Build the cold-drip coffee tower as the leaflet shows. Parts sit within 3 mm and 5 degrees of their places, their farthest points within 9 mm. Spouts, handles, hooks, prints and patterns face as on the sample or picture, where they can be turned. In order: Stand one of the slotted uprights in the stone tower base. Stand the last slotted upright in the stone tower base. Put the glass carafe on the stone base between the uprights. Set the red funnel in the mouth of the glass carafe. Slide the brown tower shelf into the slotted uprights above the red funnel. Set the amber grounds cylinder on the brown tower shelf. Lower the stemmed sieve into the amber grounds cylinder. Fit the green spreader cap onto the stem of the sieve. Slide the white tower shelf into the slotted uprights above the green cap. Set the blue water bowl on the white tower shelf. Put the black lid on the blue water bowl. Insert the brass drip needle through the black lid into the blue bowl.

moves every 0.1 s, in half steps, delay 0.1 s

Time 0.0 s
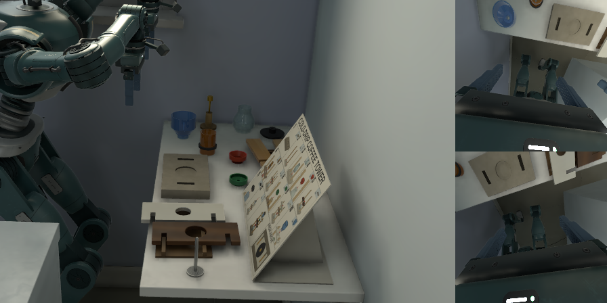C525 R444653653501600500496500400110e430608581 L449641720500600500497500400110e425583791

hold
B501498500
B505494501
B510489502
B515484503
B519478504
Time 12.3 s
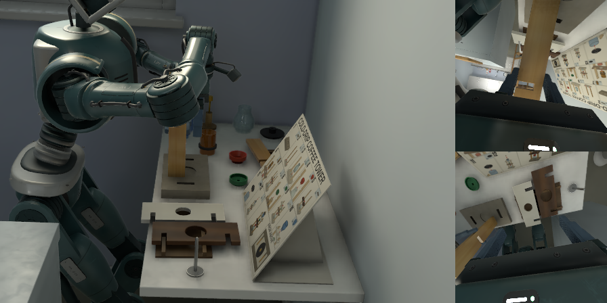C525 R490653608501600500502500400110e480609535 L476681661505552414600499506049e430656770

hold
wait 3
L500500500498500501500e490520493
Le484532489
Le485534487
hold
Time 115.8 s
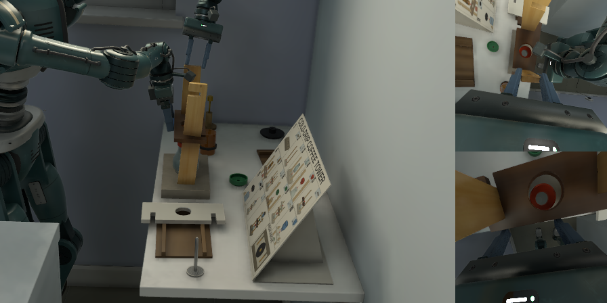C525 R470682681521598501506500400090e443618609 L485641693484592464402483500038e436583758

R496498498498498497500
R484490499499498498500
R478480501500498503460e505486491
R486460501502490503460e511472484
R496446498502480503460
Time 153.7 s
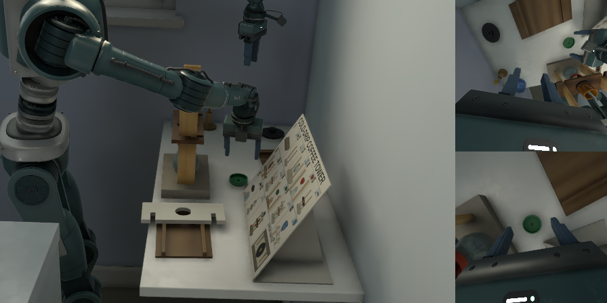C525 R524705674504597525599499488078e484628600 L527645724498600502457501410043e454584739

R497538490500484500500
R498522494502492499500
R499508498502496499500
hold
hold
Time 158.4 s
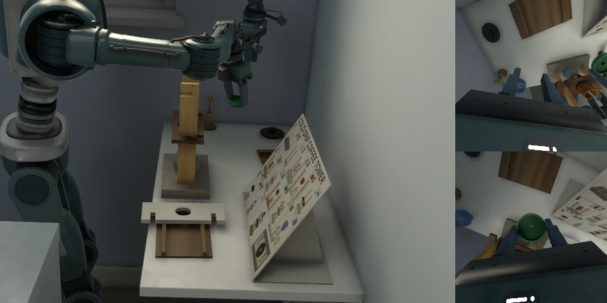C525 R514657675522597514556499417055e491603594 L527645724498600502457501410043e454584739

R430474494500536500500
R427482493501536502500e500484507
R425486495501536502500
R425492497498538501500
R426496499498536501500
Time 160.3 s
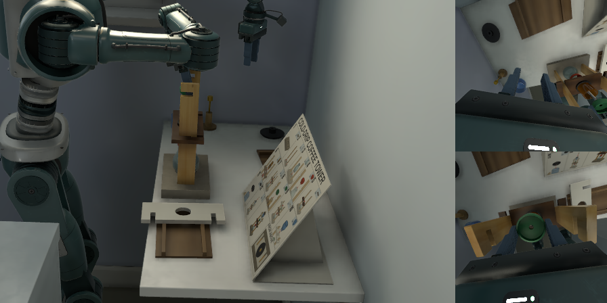C525 R483654673526597501505500400055e490603601 L527645724498600502457501410043e454584739

R500530500
R500536500
R498536501
R500528500
R500518500
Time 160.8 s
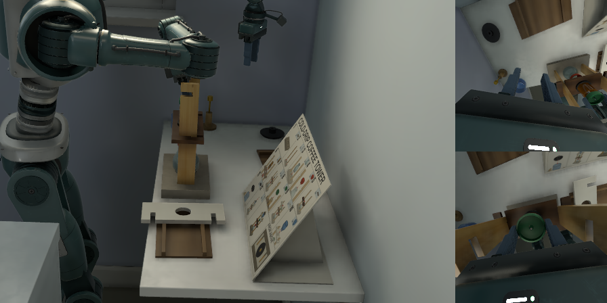C525 R482663673526597501505500400055e490608601 L527645724498600502457501410043e454584739

R500508500
hold
hold
R500502500498500501511
hold
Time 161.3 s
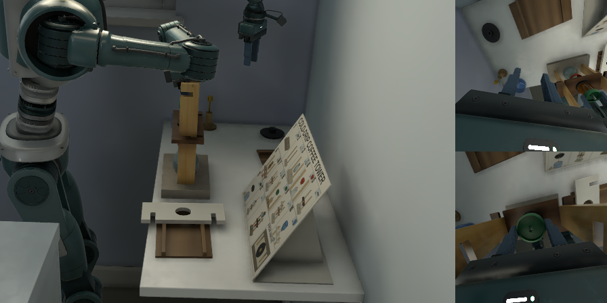C525 R482665673526597501505500400056e490608601 L527645724498600502457501410043e454584739

hold
hold
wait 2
R500476500e501482502
R506452501e503466500
R527434499500500497500
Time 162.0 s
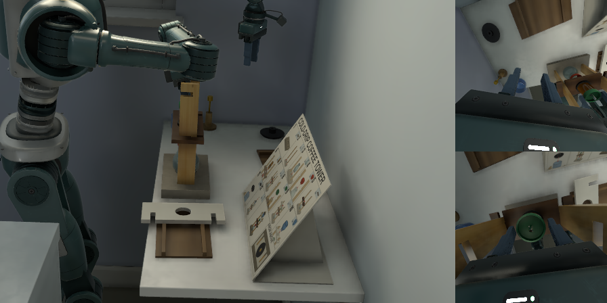C525 R483661673525597501505499400066e490605601 L527645724498600502457501410043e454584739

R552428495499500496500
R575436490501500494500
R592454482501498494500
R593472464501498494500
R583488444500500493500
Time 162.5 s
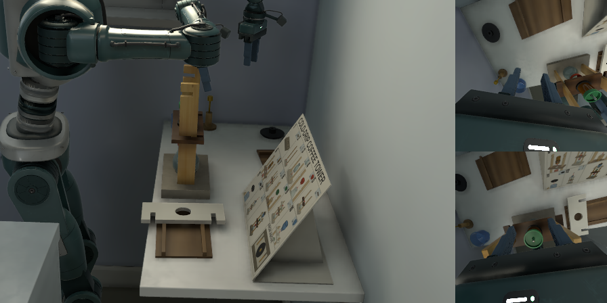C525 R500646670529596501506499400066e491597594 L527645724498600502457501410043e454584739

R560506421500500493500e500498424
R535522408500498493540e495506408
R511536403501498494540e489512400
R496546402499498496540e480520402
R483552409499500496533
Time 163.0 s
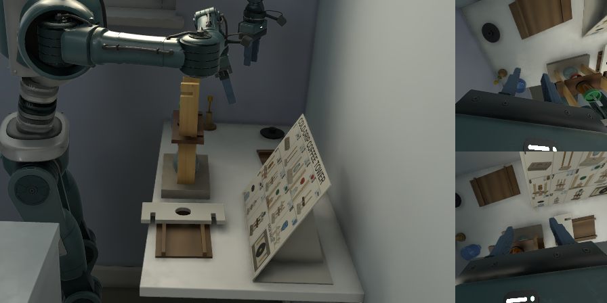C525 R511651647535594502507499400081e489599569 L527645724498600502457501410043e454584739

R477558417
R469568423
R464574434500500500500
R459580443
R457584450e471532459
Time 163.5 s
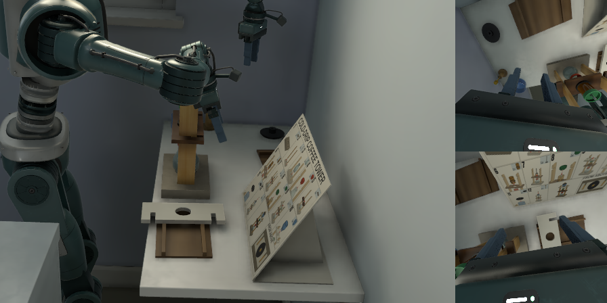C525 R503668627536593502507500400110e481609551 L527645724498600502457501410043e454584739

R454588457e474534470
R453590465e476542478
R451592469e478544484
R452588474502500499500e479540489
R459576479
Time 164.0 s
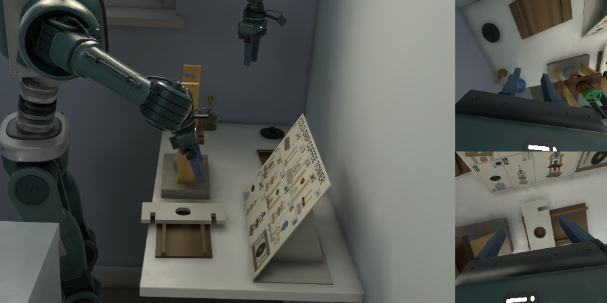C525 R491692617536593502507500400110e474619545 L527645724498600502457501410043e454584739

R466560486
R478540491499500498500
R489522496
R496508498
R499502498
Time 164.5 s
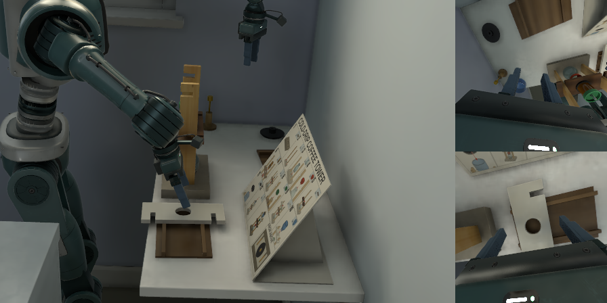C525 R484704614537593502506500400110e472625544 L527645724498600502457501410043e454584739

hold
hold
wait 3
R501520502501500502500
R501540502
R500552503
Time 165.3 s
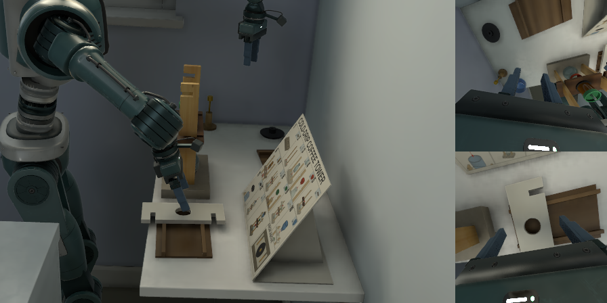C525 R485709614537593503506500400110e471627545 L527645724498600502457501410043e454584739

R500552503e501524517
R498542501e501518514
R500528500e500510507
R499514498
R500504500
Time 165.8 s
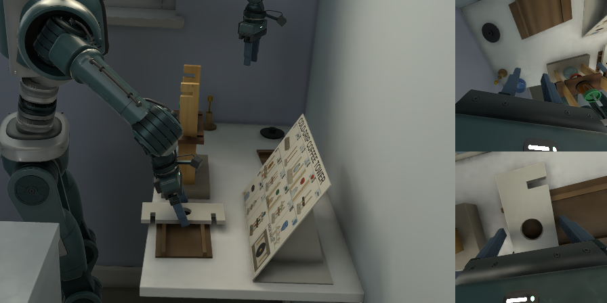C525 R485718614537593503506500400110e471631548 L527645724498600502457501410043e454584739

hold
R500500500500500500468
hold
hold
hold
hold
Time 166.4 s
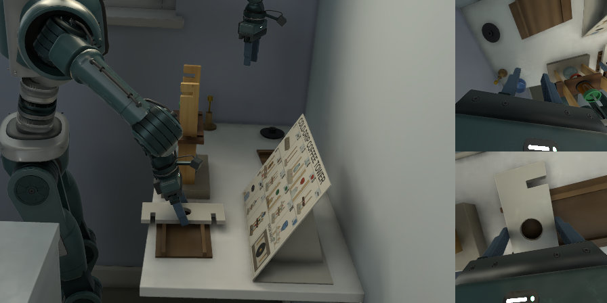C525 R485718614537593503506500400090e471631548 L527645724498600502457501410043e454584739

hold
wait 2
R500478500500498500500 L490496490497508500500
R501456502500494500500 L477492480494516499500
R503440500500482500500 L465486471490524497500
R503432500498470501500 L458484462486532498500
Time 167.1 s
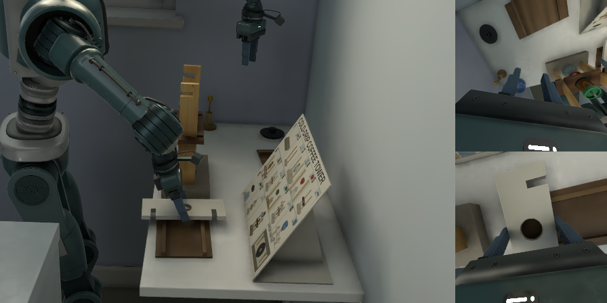C525 R485712614536593504510501401089e471627545 L524644721499600499450499413043e451583743

R503428500497464502500e502444473 L453484458486534498500
R504428499495464504500e502442476 L451486459487534500500
R503428498495464506500e498440474 L451486462487534500500
R504426495493464508500e494442476 L451486462486536498500
R504424495493464508500e492442476 L452486464486536498500
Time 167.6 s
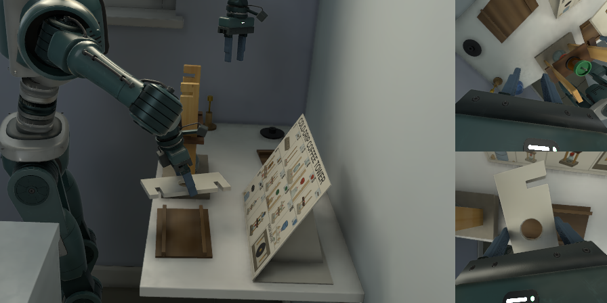C525 R485693614530595512542498409089e471611538 L511640710498599487425490434043e444582752

R505424496493464510500 L452486464486534498500
R505424496491464512500 L452488467487534500500e482502519
R504422495491466512500 L450490468487534500500e482498516
R502418496491466512500 L450492471487534500500
R500414497493466513500 L448494472486536498500
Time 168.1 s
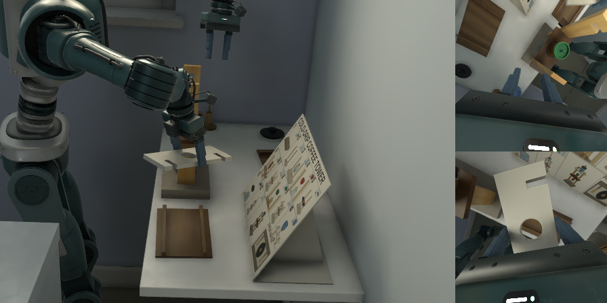C525 R486672612516598513570498429089e468598534 L498637701494597476408485464043e439582757

R497408500495466514500 L448494472484536499500
R494404502495466514500 L451496472487534500500
R490400507497466512500e504458512 L457498477490528500500
R487396515500466513500e508456517 L467498483490522500500
R477398526503468510500e509458518 L479498489493516500500
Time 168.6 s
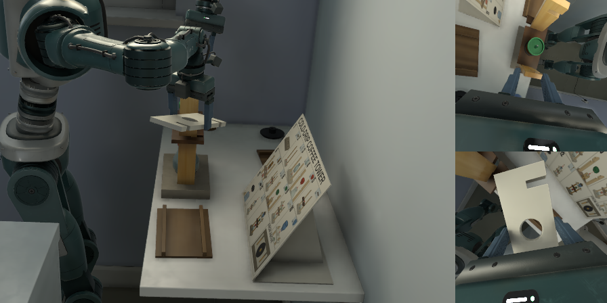C525 R484646613501599511589505455089e468587535 L485636694486594468402483494043e436585760

R466404538506470508500 L488498494497508500500
R452422555508472504500
R440444569511474501500 L498500501500500500500
R434472581514478499500
R434496588516480495500e534478557
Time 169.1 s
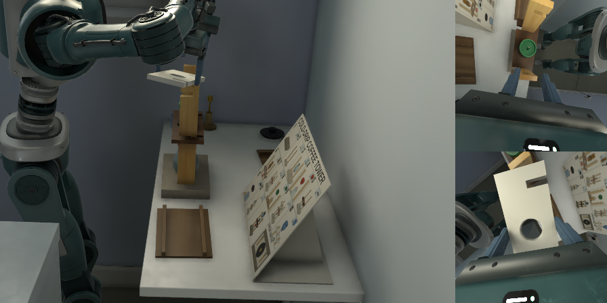C525 R472626626493598517598510481089e474578545 L483636693484593466401483500043e435586761

R442516595518482494500e537480568
R454530598517484492500
R467544598517488492500
R480552599515490491500
R490558596514492492500
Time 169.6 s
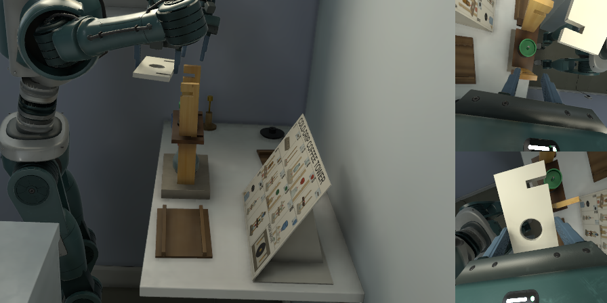C525 R460633652496595530600505497089e485577567 L483636693484593467401483500043e436586761

R497562591512492493500e527524588
R503558576508494494500
R505548559
R505532539
R504518522503500500500
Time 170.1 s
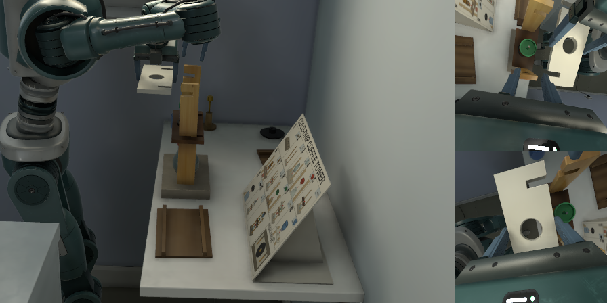C525 R459647672499593536600500503089e490582586 L483636693484593467401483500043e436585761

R503508508
hold
hold
R500500500
hold
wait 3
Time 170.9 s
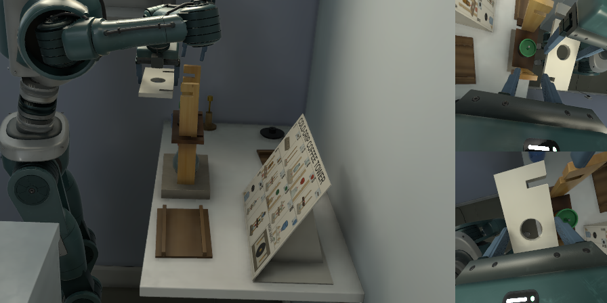C525 R460648674498593537600501503089e490584587 L483636692484593466401483500043e435586761

hold
L499500498
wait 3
R506500501499500496500 L506510501498500501500
R510500500500500493500 L508518501500500503500
R511500501500500493500 L510522503501500504500
R511500501500500493500 L508520501500500503500
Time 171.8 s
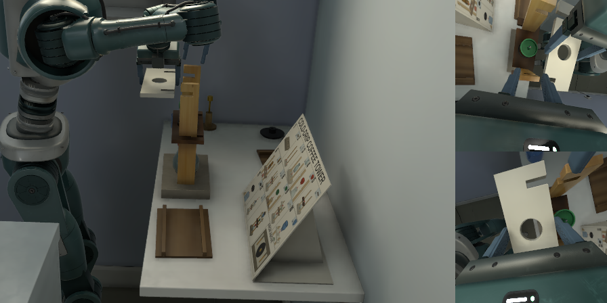C525 R461649674502593536600497503089e490583587 L484639693482593466402481500043e437587760

R511500501 L506518501
R507500500499500496500 L503514500500500500494
L500512500
R500498500 L500516500
L497522500
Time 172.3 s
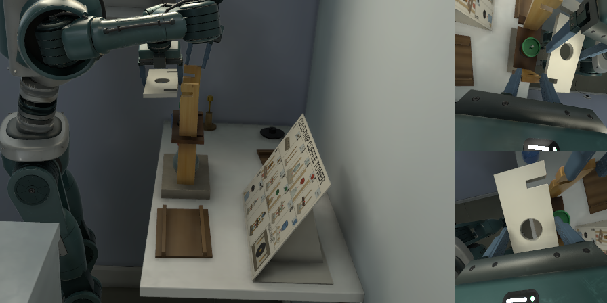C525 R463648674505593536600493503089e490582588 L485641693482592466402481500038e438589760

L496526501
hold
hold
L498526501
hold
hold
R503500500
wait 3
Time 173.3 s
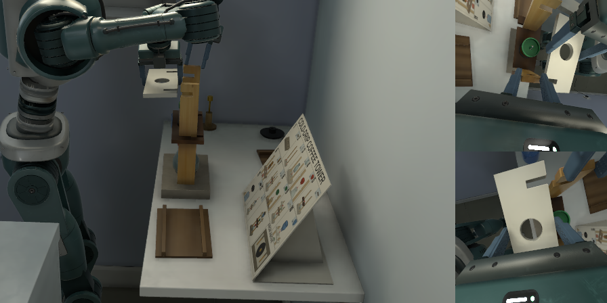C525 R463649674505593536600493503089e490582588 L485641693481592465402480500038e438589760

hold
R504500502
hold
R504500502
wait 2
R504500502 L488530501e494500505
R507502502 L480534500
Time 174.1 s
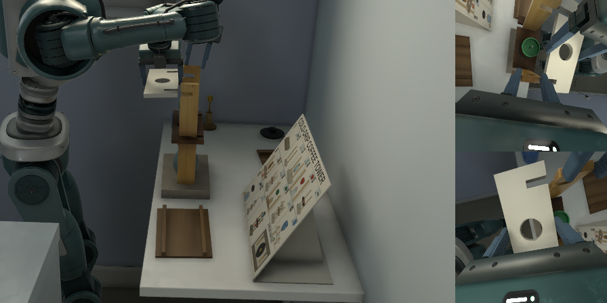C525 R463649674505593536600493503089e490582588 L484641692482592465402480500038e437588760

R508502501 L483534501
R508502501498502501500
hold
hold
R505500504499500498500
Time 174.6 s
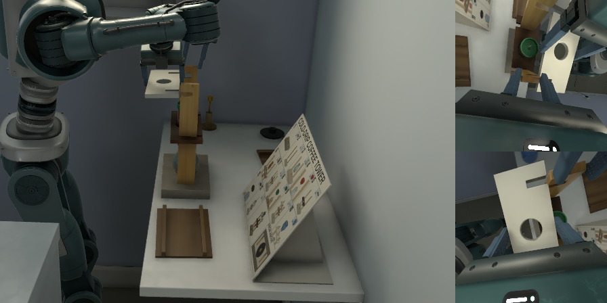C525 R464649674505594535600494503089e490583588 L482642692482592465402481500038e436588761

R507500502
R510500503
R512500503503500500500
R512500503
hold
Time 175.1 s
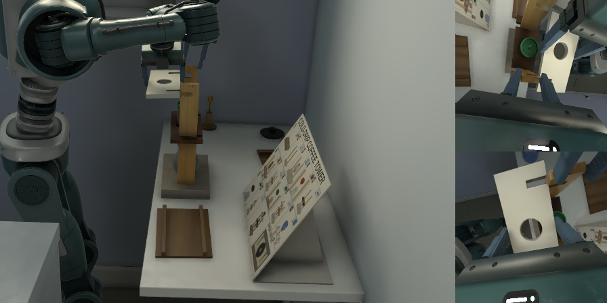C525 R464649674504593536600494505089e490583587 L482642692482592465402481500038e436588761

R511500504502504499500
R511500504503504498500
R511502504
R511502504504504499500
hold
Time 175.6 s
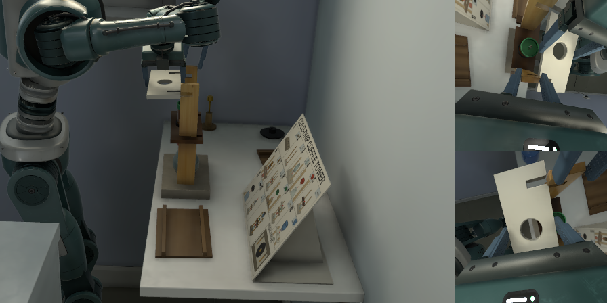C525 R464649674504593537600494504089e490584586 L482642692482592465402481500038e436588761

hold
R512498503501502502500
R514496502499502506500
R515496503499502506500
R515496503500502503500
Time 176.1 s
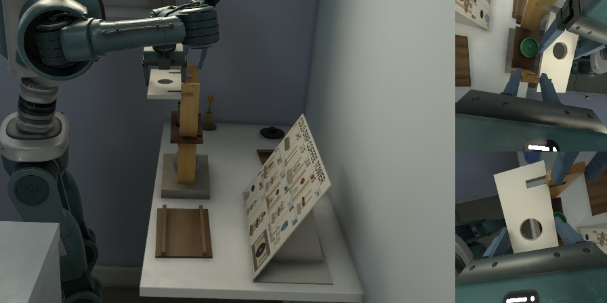C525 R465649674500593536600498505089e490585585 L482642692482592465402481500038e436588761

hold
hold
hold
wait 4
R517500499500500500500
R524500499500498500500 L495534504
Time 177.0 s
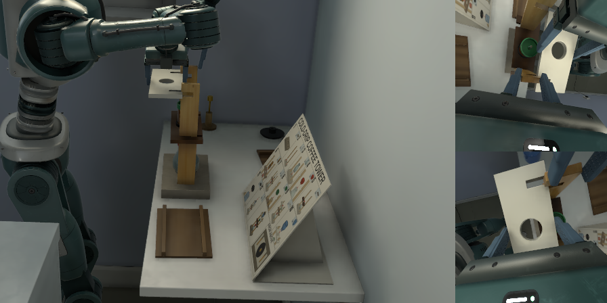C525 R466649674499593536600499506089e490585585 L482642692482592465402481500038e436588761

R529498498500498500500e499496486
R529500498501498502500
R529500498
R524500499503500500500
hold
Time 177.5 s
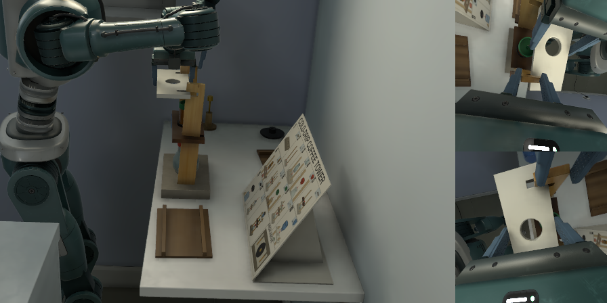C525 R471648673497593535600500509089e490585583 L482642692482592465402481500038e436588761

R513502500
hold
hold
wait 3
R518500501501500502500 L505534504
R526500500501500504500 L514534505
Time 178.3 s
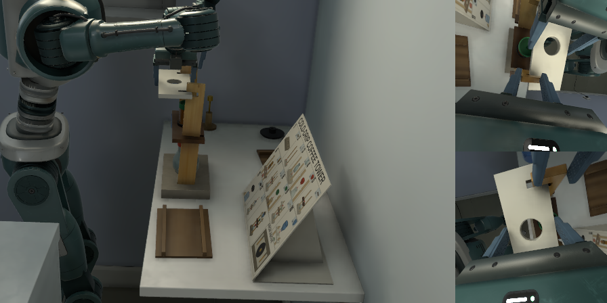C525 R471648673496593535600501509089e490586582 L483642693481592465402480500038e436588760

R530500500 L518534504502500499500
R527500502500502503500 L516534505
R518500501
hold
hold
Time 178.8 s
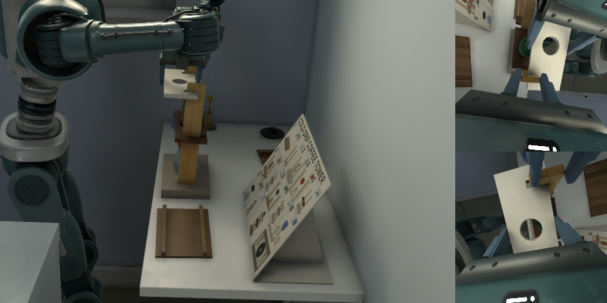C525 R475648673493593536600504509089e490587581 L485641692481591464402480500038e438589759

hold
hold
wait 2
R510500500500500500500 L508536507
R513500497500498503500 L510536507
R513502497 L509536508
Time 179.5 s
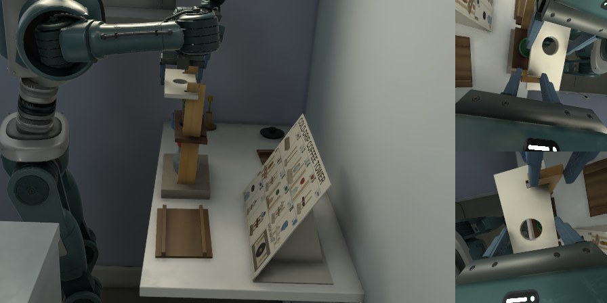C525 R475648673493593536600504509089e490588581 L486641693481591464402479500038e439589759

R514502499
R513502500
R514502499 L505536506
R514502499
R514502499
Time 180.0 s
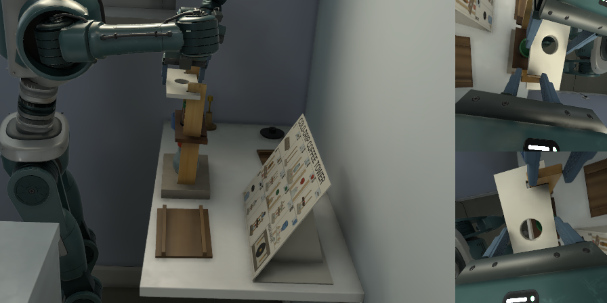C525 R476648673491593536599506510089e490588580 L486641693480591464402479500038e439589759

hold
R513502500
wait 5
R517502502499498498500 L503536508
R520502503
R522502503
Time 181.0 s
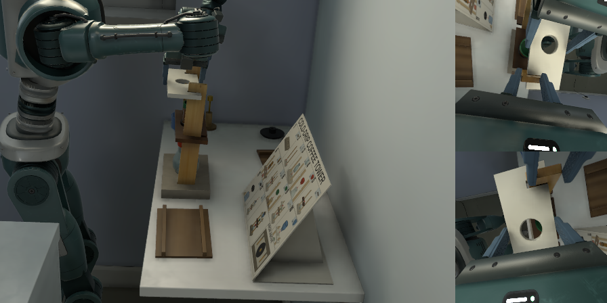C525 R477648673491593535599506511089e490588581 L487641693481591464402480500038e439589759

hold
R517502502
R517502502
R518500504
R517500502500504497500
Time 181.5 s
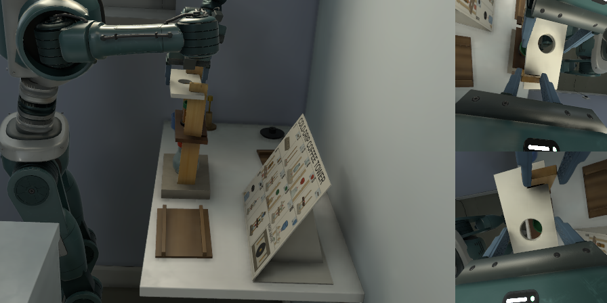C525 R479648673491593535599506511089e490589581 L487641693481591464402480500038e439589759

R517500502500504497500
R518502501
R518502501499502498500
R518500501499504498500
R516500501
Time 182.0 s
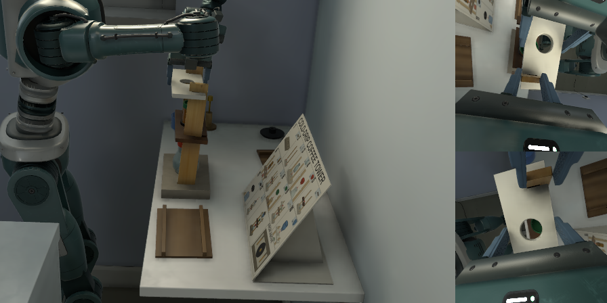C525 R480648674492593536599505509089e490589581 L487641693481591464402480500038e439589759

hold
hold
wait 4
R520500500 L505538506
R528500501500500500500
R536500500 L506540505
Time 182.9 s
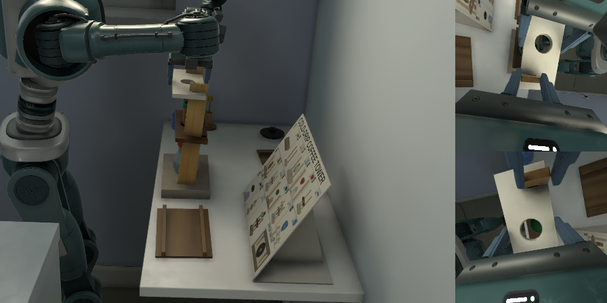C525 R481648674492593536600505508089e490589581 L487641693481591464402480500038e439589759

R537500502498502501500e500496500 L506542505
R534500502498502501500e500496500 L502542506
R530500502e500500500 L503544508
R524500502e499498496
L502544506
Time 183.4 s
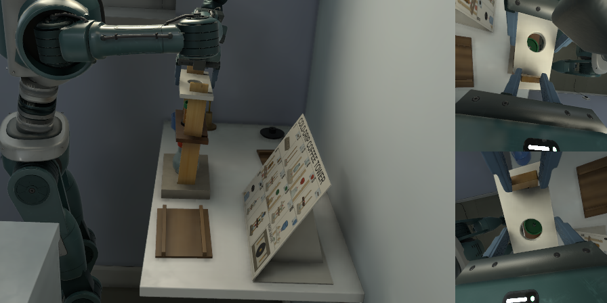C525 R486648674491593535599507509089e490590581 L487641693481591464402480500038e439589758

hold
hold
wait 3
R507500500499504496500 L495542506
R502500499500504493500 L488540504
R494500499500506493500 L482538506
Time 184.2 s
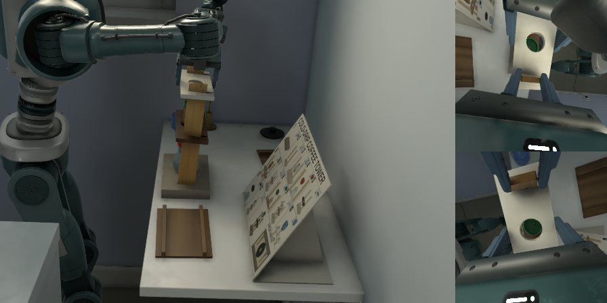C525 R486648674493593536600504508089e490589581 L487641693481591464402480500038e439589759

R490498500500506493500 L479536506
R492500499501506494500 L481534505
R493500498501504494500 L484532505
R499500498500504497500
hold
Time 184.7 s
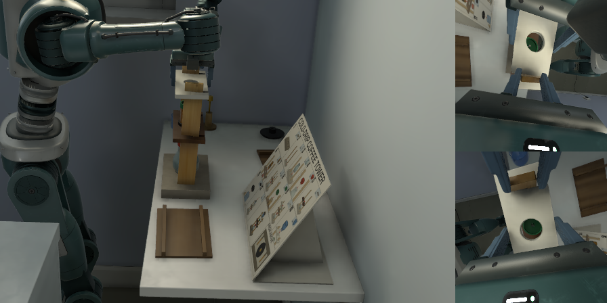C525 R482648674498593536600500507089e490587581 L484641693482592464402481500038e436589761

hold
hold
hold
hold
hold
R503500500500500500500
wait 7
R503502500500500500517
hold
R501502502
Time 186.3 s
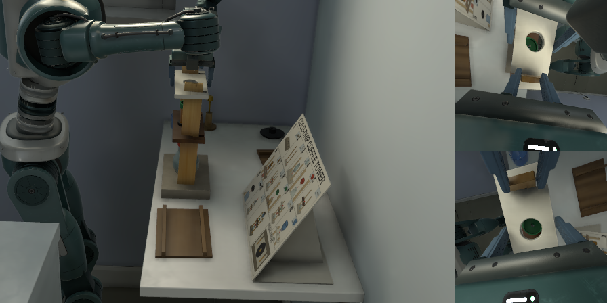C525 R483648674498593536600500506103e490587581 L483641693482592465402480500038e436589761

hold
R502502503
hold
R504498502
R503480500500502500500
R503460498500502500460
